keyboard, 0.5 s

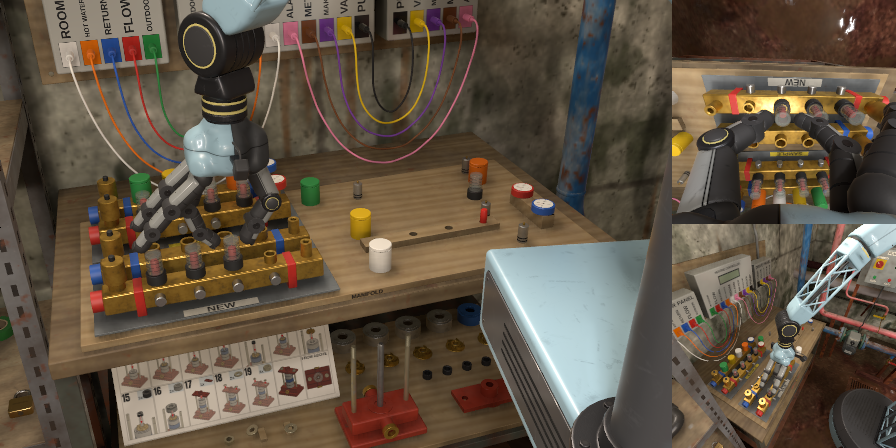R -163 506 908, -5 100 -1, -96 -5 -28, 27, tips 0 -26 176, 30 125 157, 0 24 178, -30 125 156. Camera 630, -1 48 88, 100 2 0

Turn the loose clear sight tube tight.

> r1 w1 q54 x1
